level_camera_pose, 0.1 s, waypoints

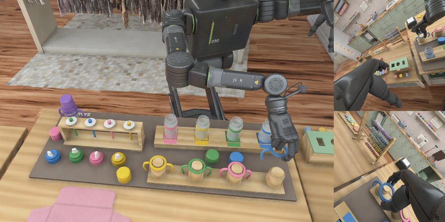R 372 703 515, 0 100 -7, 28 -7 -96, 53, tips 15 11 124, 24 79 126, 6 80 125, -10 41 57, -21 40 52. L 570 505 863, 0 100 0, -30 0 95, 96, tips 15 12 123, 21 -106 124, 4 -106 125, -13 -107 122, -28 -104 102. Base. Camera 855, 0 71 70, 100 1 0
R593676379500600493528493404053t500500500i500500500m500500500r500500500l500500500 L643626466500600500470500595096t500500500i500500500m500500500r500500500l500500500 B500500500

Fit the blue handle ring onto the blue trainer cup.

R593673386499600490529491405037t502520497i499490499m500490498l501500500 B500500501
